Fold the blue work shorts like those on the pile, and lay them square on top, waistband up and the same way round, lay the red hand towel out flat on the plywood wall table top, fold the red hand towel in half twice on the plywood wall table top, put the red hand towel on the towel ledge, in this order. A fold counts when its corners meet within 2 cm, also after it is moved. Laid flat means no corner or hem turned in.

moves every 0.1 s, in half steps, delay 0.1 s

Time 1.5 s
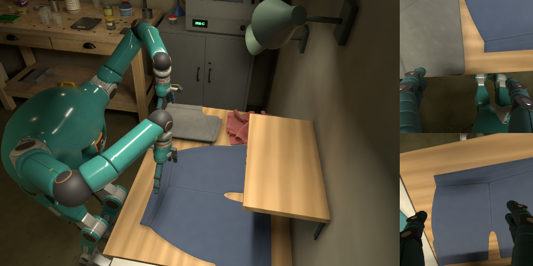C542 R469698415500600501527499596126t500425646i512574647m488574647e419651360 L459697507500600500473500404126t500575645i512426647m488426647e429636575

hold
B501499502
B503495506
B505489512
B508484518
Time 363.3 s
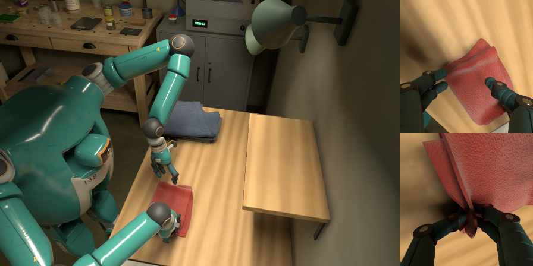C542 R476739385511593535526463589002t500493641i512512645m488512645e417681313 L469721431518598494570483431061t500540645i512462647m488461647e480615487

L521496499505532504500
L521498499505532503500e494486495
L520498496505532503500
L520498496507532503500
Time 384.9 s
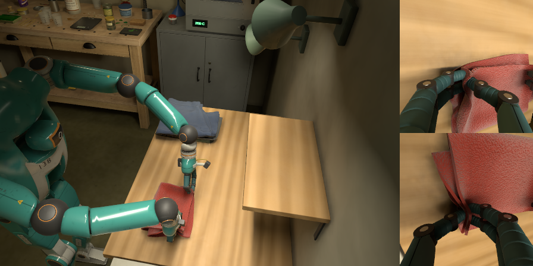C542 R478736384506595532518468593001t500492644i512510646m488510645e403670351 L488735424502594465479466408000t500508643i512491645m488492645e429655486

Rt500516492i500486494m500488495
Rt500524486i500479490m500481491
Rt500525485i500478489m500480490
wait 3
R500496500500500496500 L499496502498500499500
R498490499502498492500 L496490503497500496500
R496486498503498488500 L496484503494500495500
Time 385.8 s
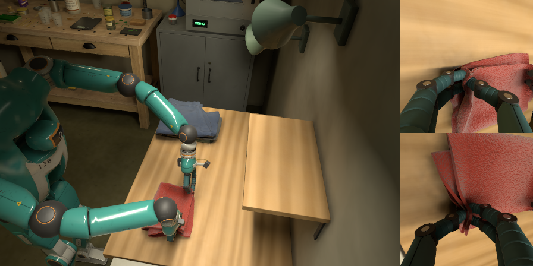C542 R479736384508594532517467593001t500492643i512510646m488510645e402670350 L488734425503593464479465409000t500508643i512491645m488492645e429655487

R494482499504500486500e480500449 L496480503493502492500
R493480501505500485500 L496480503491502491500
R493480501505498485500 L494480504491500491500
R496482500505498485500 L494482504493500492500
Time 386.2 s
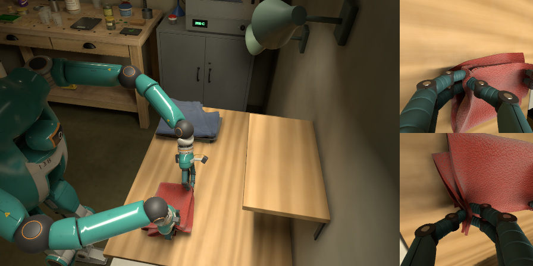C542 R477732384518592535512463592001t500492643i512510646m488510645e398671340 L488730425508591459476461411000t500508643i512491645m488492645e430651494

R496480500505498485500 L496480505493502492500
R494480499505498485500 L496480503492502494500
R494482499505500485500 L495480502492502494500
R496484500503500488500 L495482502493502492500
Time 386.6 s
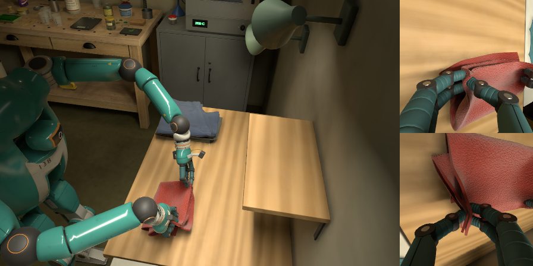C542 R476727384528588538507459591001t500492643i512510646m488510645e393672331 L486726426512588454473458413000t500508643i512492645m488492645e429647501

R496488500502498490500 L496486503494500493500
R497492501
hold
hold
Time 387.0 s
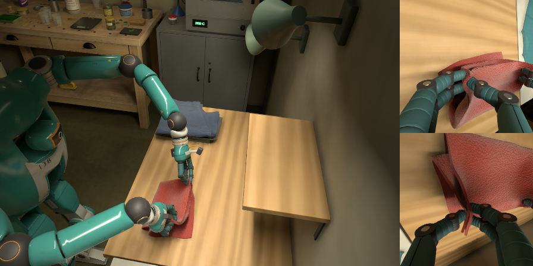C542 R476725384533586540504457590001t500492643i512510646m488510645e390673327 L486723426516586451471456415000t500508643i512492645m488492645e428645505

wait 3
R497498501501500498500 L497496501498500499500
R495494502501500494500 L493492501497502496500
R491490500502500492500 L490488502497502492500
R487486500502498492500 L488486506495502491500
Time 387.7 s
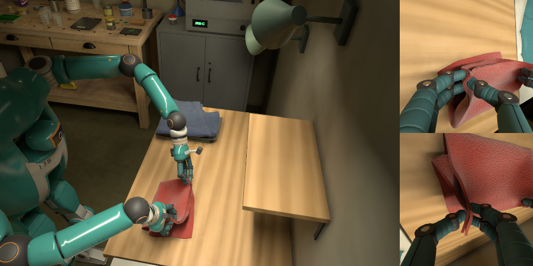C542 R475724385535584540502456590000t500492643i512510646m488510645e388673325 L485722426517585450470456415000t500508643i512492645m488492645e428643507

R484482501502498487500 L485482504494502490500
R483478503502498486500 L483478503493502488500
R482476500502498486500 L483474503491502487500
R484474501502496486500 L484474506493502488500i500520490
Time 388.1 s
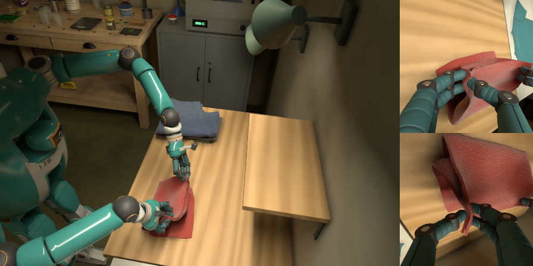C542 R472719385542580542497455589000t500493643i512510646m488510645e383673319 L482718427523580445465455418000t500508643i512492645m488492645e426638513

R483476503502496486500 L485474504493502488500
R484474501501498485500 L483474503493502488500e489464515
R486472502503498484500 L483472503491504487500e489460510
R487470500503498484500 L486468502491504487500e488456506
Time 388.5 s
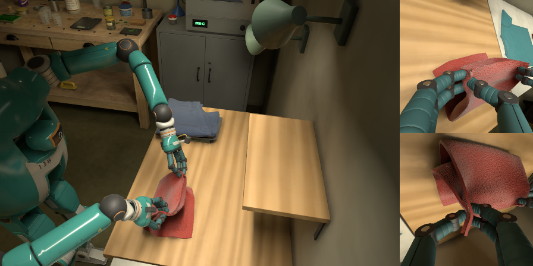C542 R469714385549575544491455589000t500493643i512510646m488510645e380673316 L479713428530575441460454421000t500508643i512492645m488493644e424632516

R487470500502498487500 L486470502494502488500e491450496
R488468503499498488500 L484468501496502489500e489448495
R488466503500498487500 L479468501495504491500e486484524
R486462502500498487500 L483464503496502489500e484520552
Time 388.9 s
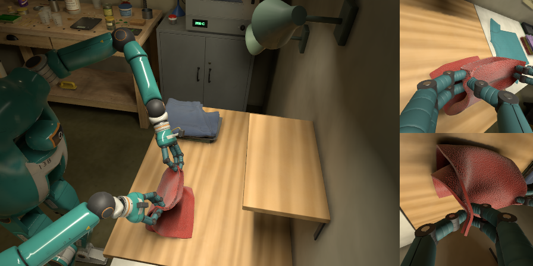C542 R466707386556569545485455588000t500493643i512510646m488510645e376672312 L476706428536569437454454424000t500508643i512492645m488493644e422622516

R488462503499498488500 L488464506497500488500e484526552
R490462502499498488500 L491462505494502488500
R494462499501498489500 L495462502496502489500
R496462500501500489500 L496462500496502489500
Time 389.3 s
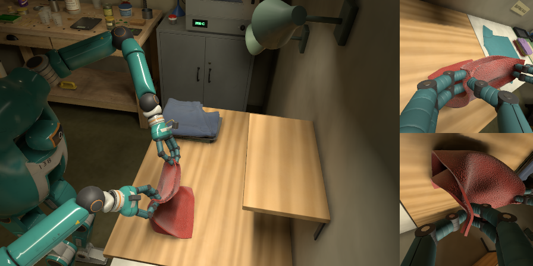C542 R463698386563563546479457588000t500493643i512510646m488510645e372669308 L473696429541563434449456426000t500508643i512492645m488493644e417625528

R499462502500500491500 L498464499497500492500
R500462500499500493500 L500464500498500495500
R500462500 L502462501498500495500
R501464498500500496500 L500464500498500495500
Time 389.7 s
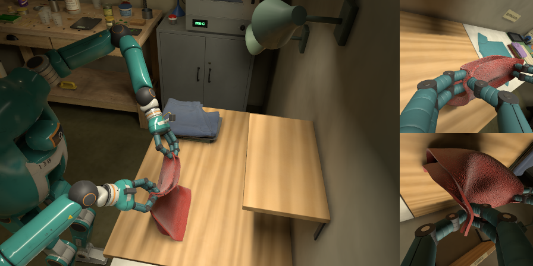C542 R463690386566559546476459588000t500493643i512510646m488510645e372667307 L473689429544560433446458427000t500508643i512492645m488493644e416625530

R503468499498500495500 L501468498500500496500
R502472501 L503472499500500496500e493476497
R502478501499500497500 L502478501e495480497
R501484498 L502484501
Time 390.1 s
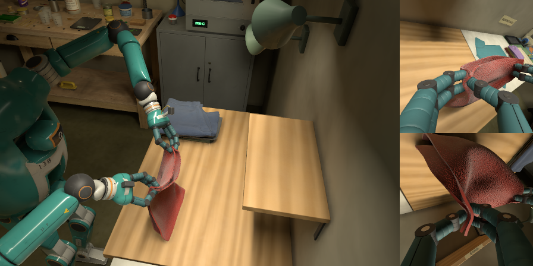C542 R463683386568558545475460588000t500493643i512510646m488510645e373664307 L473682429546558433445459427000t500508643i512492645m488493644e414621531

L500494500
R500494500 L500494500499500497500
hold
hold
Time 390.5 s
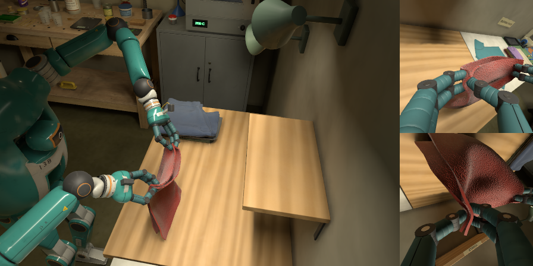C542 R463681386569557545475460588000t500493643i512510646m488510645e373663307 L473680429547557433445460427000t500508643i512492645m488493644e413619531

hold
hold
hold
hold
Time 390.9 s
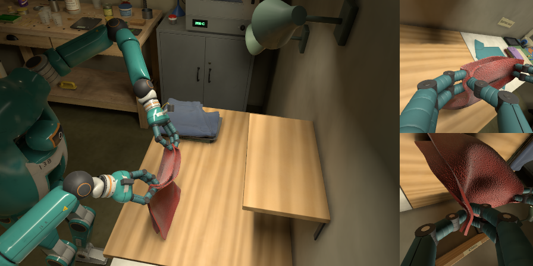C542 R463681386568557545475460588000t500493643i512510646m488510645e373663307 L473680429547557433445460427000t500508643i512492645m488493644e413620531

hold
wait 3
R497504501 L497504501
R493510501 L493510501
R488516501 L489516504
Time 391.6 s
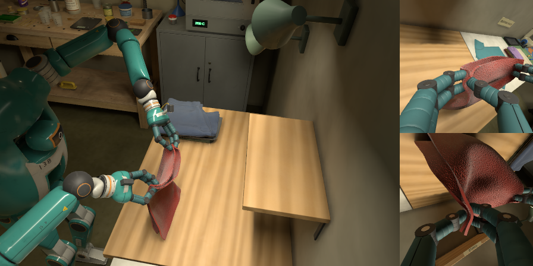C542 R463682386568557545475460588000t500493643i512510646m488510645e373664307 L473680429547557433444460427000t500508643i512492645m488493644e414620531

R486520502 L487520505
R483524503 L485524504
R483526503 L483526503
R483528503 L482526505
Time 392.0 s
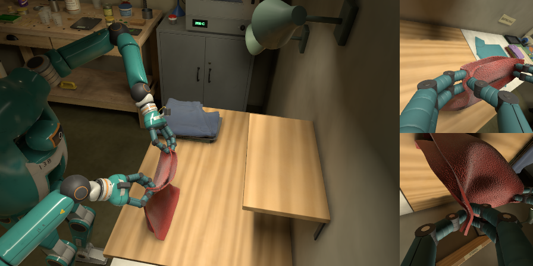C542 R460686387568557545475460588000t500493643i512510646m488510645e371666306 L470685430547557433445460427000t500508643i512492645m488493644e414625534

R483526503 L480528504
R483528503 L482528505
R483528503 L483526503502502501500
R483528503 L483528503
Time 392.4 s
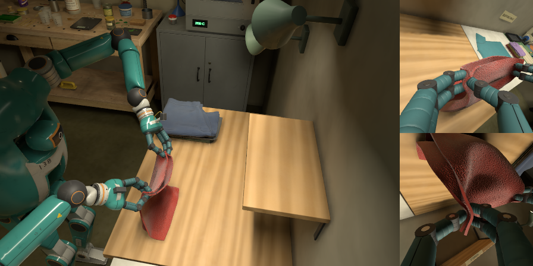C542 R456692387568557545475460588000t500493643i512510646m488510645e368669305 L466691431547557433445460427000t500508643i512492645m488493644e413632537

R483526503 L483528503499500502500
R483528503 L482530505499500502500e498518504
R483528503499500502500 L483528503e498514504
R483528503501500503500 L483526503501500503500e498520504
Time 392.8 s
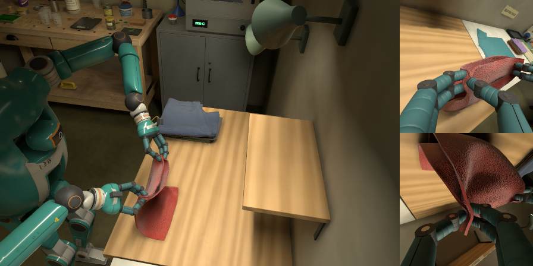C542 R452698388568557545475460588000t500493643i512510646m488510645e365673305 L462697432546557432444460427000t500508643i512493645m488493644e413636538

R483530503 L483530503e499524506
R485528504 L483528503e499524506
R486528502499500502500 L483528503501500503500e497530507
R486524502 L486524502e496532509
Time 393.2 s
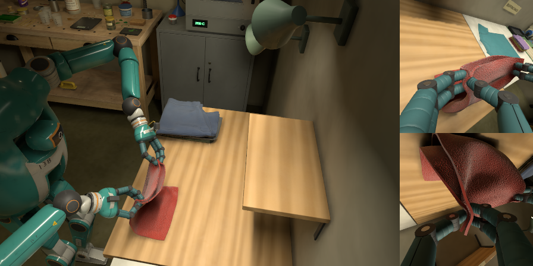C542 R448705389568558545476460588000t500493643i512510646m488510645e362677305 L459704432546558433445459427000t500508643i512493645m488493644e413641539

R486520502501500503500 L488522503e495528506
R490520502 L490520502e495524506
R495512502 L493510501e496518505
Le498512504
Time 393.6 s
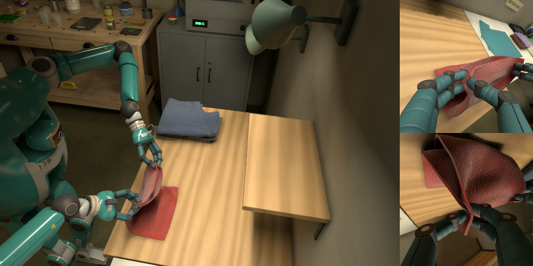C542 R446709389567559545476459588000t500493643i512510646m488510645e360679305 L456708433545559433446459427000t500508643i512493645m488493644e412647540

hold
L502498501
L500500500
R498500499
hold
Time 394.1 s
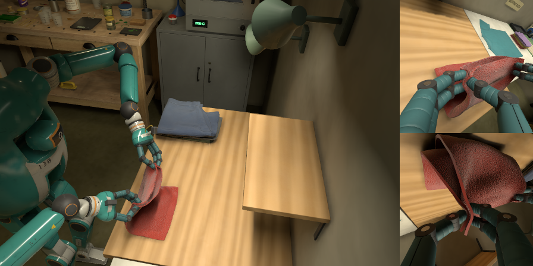C542 R446710389567559545476459588000t500493643i512510646m488510645e359680305 L456709433545559433446459427000t500508643i512493645m488493644e412649541

R500500500
hold
R504502500501500503500 L504502500501500503500
R508504497502500505500 L510504498501500507500
R513506495502498510500 L512508497501500512500
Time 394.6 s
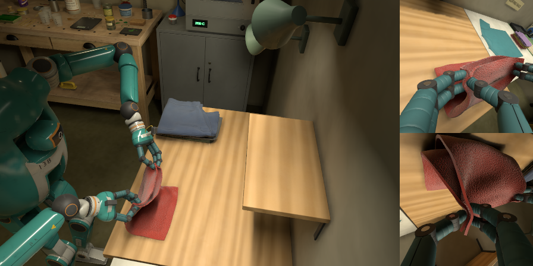C542 R446710389566559546477459588000t500493643i512510646m488510645e360680305 L456709433545560433446458427000t500508643i512493645m488493644e412648540

R516510494500498513500 L517510497503500512500
R518512495502500514500 L520512496502500514500
R518514495504500515500 L520512496501500516500
R519514493503500517500 L518514495503500517500
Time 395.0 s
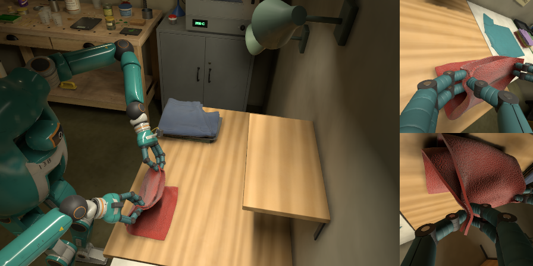C542 R449712388560564547480455587000t500493643i512510646m488510645e363677306 L459711432539565434450454426000t500508643i512493645m488493644e415644536

R519514493503500517500 L520514496504500515500
R518516495503500517500 L518516495504502515500e520458454
R518516495501500516500 L520516496504500515500e519458451
R516518494502500514500e522490510 L522514500504496515500e516474461
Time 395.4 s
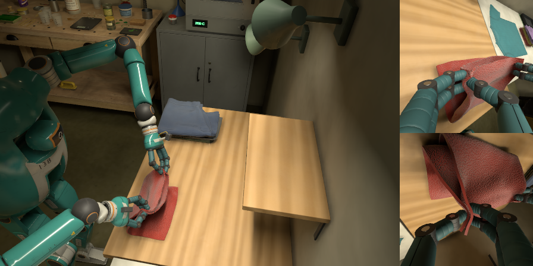C542 R454716387551571549487451586000t500493643i512510646m488510645e369674309 L464715431529571436456450425000t500508643i512493645m488493644e420633525

R515520496504500515500 L521518499504498515500m500518491e513498473
R515518496504502515500 L519518498502498514500e510522487
R515518496503500517500 L517518497502500514500e505540498
R513522495503500517500 L513524500503500517500e505548498
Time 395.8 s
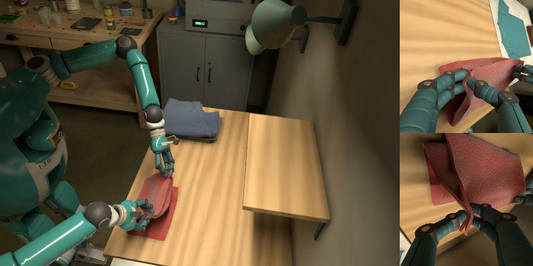C542 R457720386544575550492448585000t500493643i512510646m488510645e373674310 L467718430522575438462448424000t500508643i512493645m488493645e422634522

R516520494502500514500 L514520498503500517500e505542494
R512524494502500514500 L512526497504500515500
R511520496502500514500 L512522497503500512500
R508516497501500512500 L510516498501498512500
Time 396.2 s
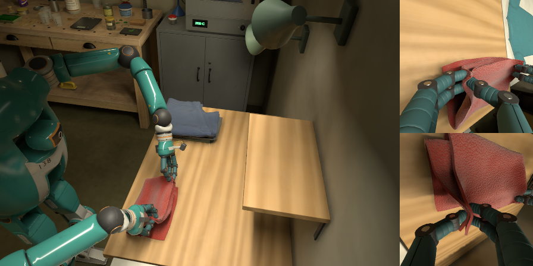C542 R459725385534578552498445584000t500493643i512510646m488510645e377675314 L470724429512579439468445423000t500508643i512493645m488493645e424644520

R505514498502500510500 L506514501502498510500
R503508499
R503502499 L502502501
L502500501500500500500
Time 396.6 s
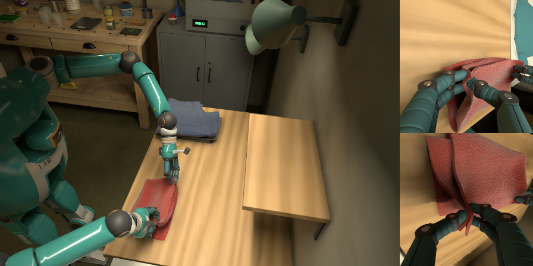C542 R461728385528580553502444583000t500493643i512510646m488510645e380676317 L471726429507580440472444422000t500508643i512493645m488492645e425647518

hold
hold
R498498499499498497500 L497496501499502497500
R496494500500496496500 L495494502498506495500
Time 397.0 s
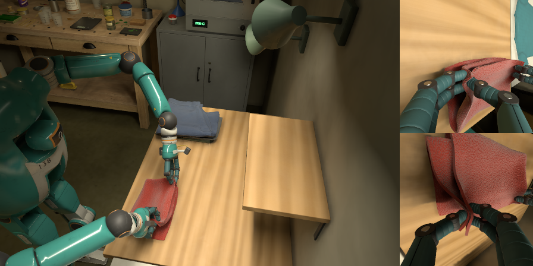C542 R461728385529580553502444583000t500493643i512510646m488510645e379676317 L471727429507580440472444422000t500508643i512493645m488492645e425648518

R494490499499492493500 L492490503499508493500
R494486499499490493500 L490488502499510493500
R491484500500488491500 L488482501496512489500
R488482501499486488500 L487482505496514489500
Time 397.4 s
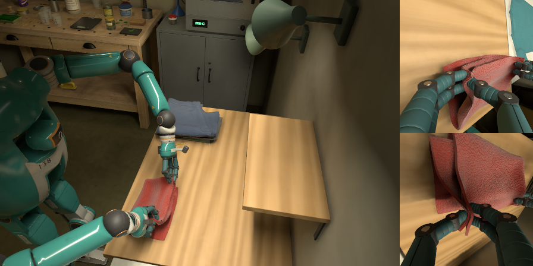C542 R460726385529579554495445583000t500493643i512510646m488510645e378675316 L470725429507579439465445424000t500508643i512493645m488493645e424647520

R488478503498484486500 L484478506497516488500
R486476502499480484500 L480476504496518485500
R484476501499480484500 L480476504494520484500
R481474502499480484500 L480476504494520484500
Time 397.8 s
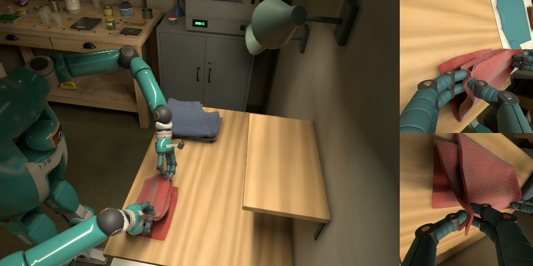C542 R457721386531576557479447582000t500493643i512510646m488510645e376675313 L466720430508576436451447431000t500508643i512493645m488493645e422645525

R481474502499480484500 L478474505496520485500
R481474502499480484500 L478472505496520485500
R481472502501482485500 L478474505494520484500
R480474504501482485500 L478474505493518486500
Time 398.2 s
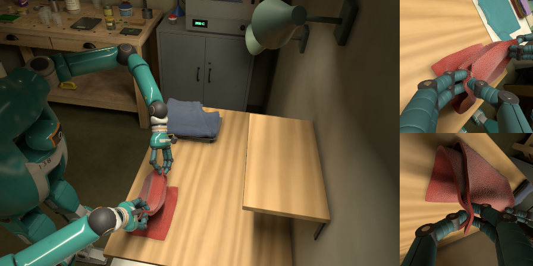C542 R452714386532572561458452577000t500494643i512511646m488510645e371673309 L461713431506572431433452443000t500508643i512493645m488493644e418645532

R479474503499480484500 L478474505495518487500
R479472503499480484500 L478472505496520485500
R476472504501480485500 L478472505494520484500
R476472504501480485500 L477472507493520486500
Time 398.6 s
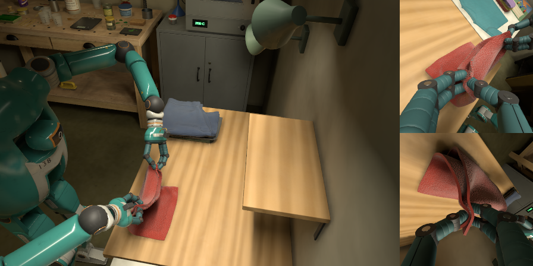C542 R448708388531569566442459570000t500494642i512511646m488509645e368672307 L456707432504569428421459456000t500508643i512493645m488494644e415645537

R476472504499480484500 L477472507493520486500
R474472503499480484500 L475470506495520487500
R472472502501480485500e484488486 L475470506496518485500
R471468504501482485500 L473468505494518484500
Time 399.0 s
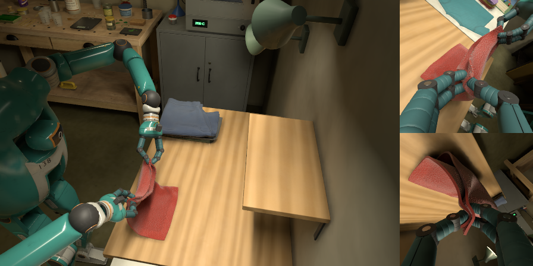C542 R443703388529565570429466562000t500495642i512511646m488509645e365672305 L451702433501566425412465468000t500508643i512493645m488494644e412645540

R471468504499482484500 L471468506493520486500
R471466506499480484500 L470466508493520486500t500477486
R469466505501480485500 L470466508495518487500e483486516
R467466504500482487500 L468466507495518487500
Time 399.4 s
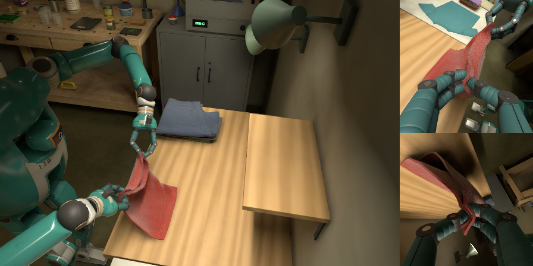C542 R436696390527562574417476551000t500495642i512511646m488509645e362669302 L444695434498562422405475483000t500508643i512493645m488494644e408644544

R464464505499484488500 L464462505497516488500
R462460506499486488500 L462462506496514489500
R459458507499488488500 L461458508496514489500
R458458509499488488500 L458458509496514489500
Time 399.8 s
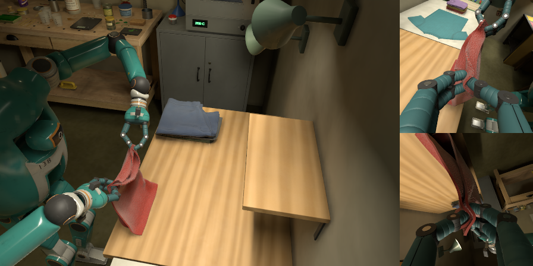C542 R428687391524560577410485540000t500495642i512511646m488509645e358666300 L437686435494560420401484495000t500508643i512493645m488494644e404640548

R459460507501488489500 L458458509496512489500
R460462505500488491500 L461460508498512490500
R464466505500490491500 L466464506497510492500
R471470506499490493500 L471470506498508495500
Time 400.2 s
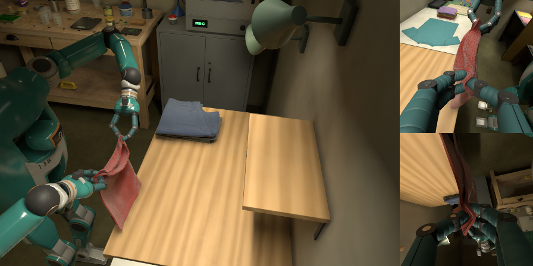C542 R419679393522558578406492532000t500495642i512511646m488509645e354663297 L427677437492559419400492505000t500508643i512493645m488494644e399636552

R475476506501492494500e490482493 L475476506498508495500
R480480504500494496500e490484493 L480480504498506495500
R488488501 L488490503499504497500
L495494502
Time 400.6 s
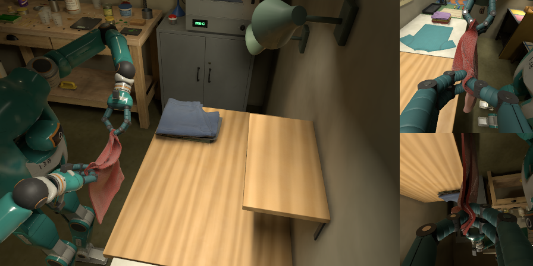C542 R413673394521557579404497527000t500495642i512511646m488509645e351659296 L422672439490558419401497510000t500508643i512493645m488494644e396634554

L500500500
hold
hold
hold
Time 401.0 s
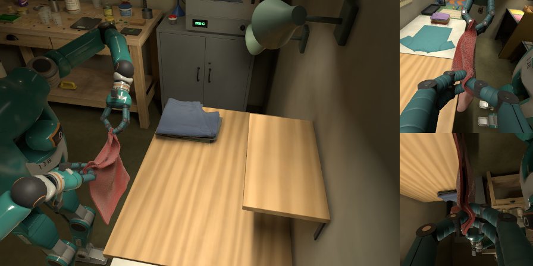C542 R413673394520557579404497526000t500495642i512511646m488509645e351659296 L421671439490558419401497511000t500508643i512493645m488494644e395634555

hold
hold
hold
hold
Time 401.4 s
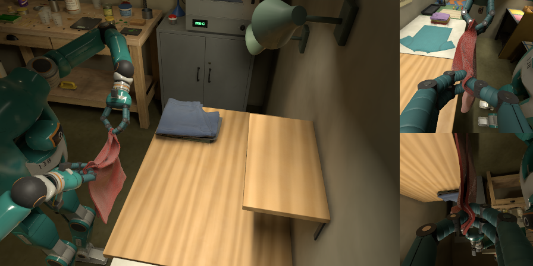C542 R413673394520557579404497526000t500495642i512511646m488509645e351659296 L421671439490558419401497511000t500508643i512493645m488494644e396634555

hold
hold
hold
hold
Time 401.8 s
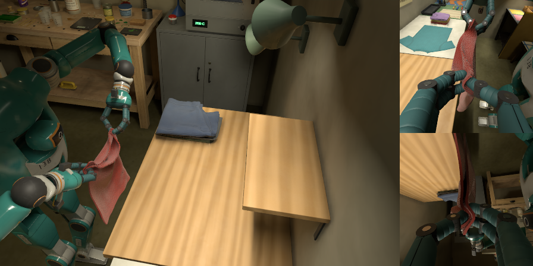C542 R413673394520557579404497526000t500495642i512511646m488509645e351659296 L421671439490558419401497511000t500508643i512493645m488494644e396634555

hold
hold
hold
hold
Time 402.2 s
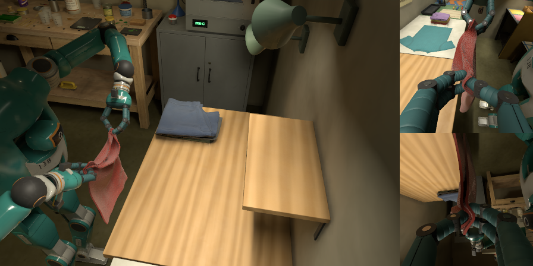C542 R413673394520557579404497526000t500495642i512511646m488509645e351659296 L421671439490558419401497511000t500508643i512493645m488494644e396634555

hold
hold
hold
hold
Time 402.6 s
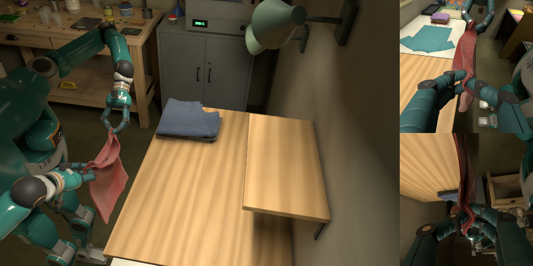C542 R413673394520557579404497526000t500495642i512511646m488509645e351659296 L421671439490558419401497511000t500508643i512493645m488494644e396634555

hold
hold
R498500499 L499500502
R496504500 L496506503
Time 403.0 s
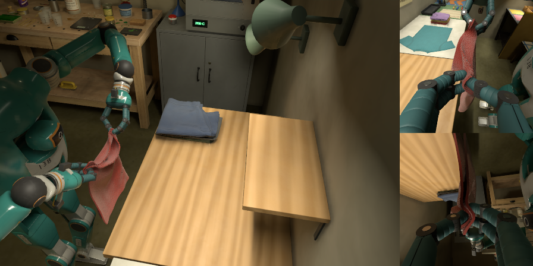C542 R413673394520557579404497526000t500495642i512511646m488509645e351659296 L421671439490558419401497511000t500508643i512493645m488494644e396634555

R493510501 L493510501
R488516501 L488516501
R488520501 L488520503
R489526499 L489524504
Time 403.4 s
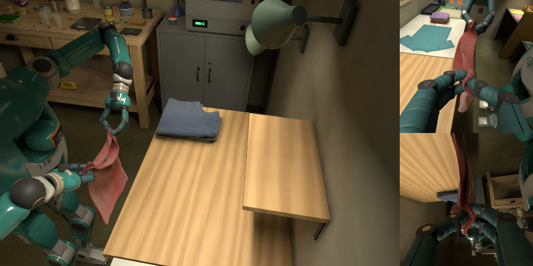C542 R411675394520557579404497526000t500495642i512510646m488509645e349660295 L419674439490558419401497510000t500508643i512493645m488494644e395635555

R491530500 L490530502
R496536500 L495536502e502506501
R500540500 L499540502
R503542499 L502544501
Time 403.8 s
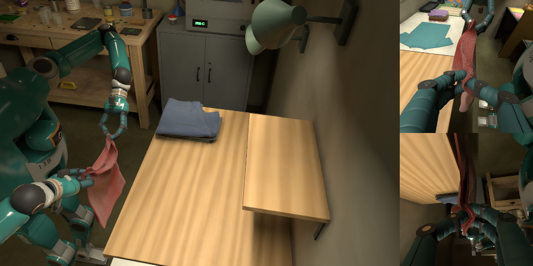C542 R410681395520557579404497526000t500495642i512510646m488509645e347663295 L418680439490557419401497510000t500508643i512493645m488494644e395636556

R505542498 L504544500
R505540498 L506538501
R508534497 L511532501502500501500
R515526496499502502500 L519526498501498503500
